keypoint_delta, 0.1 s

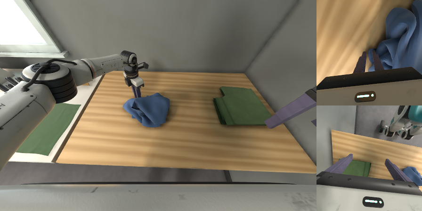R 387 264 144, 0 100 0, -100 0 0, 128. L -134 511 470, 1 100 -1, 66 -1 -75, 24. Base. Head 0 52. Camera 1327, 0 79 62, 100 0 0

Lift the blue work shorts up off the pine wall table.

R500500501 L499503500496501506502500499 B500500500 E499500
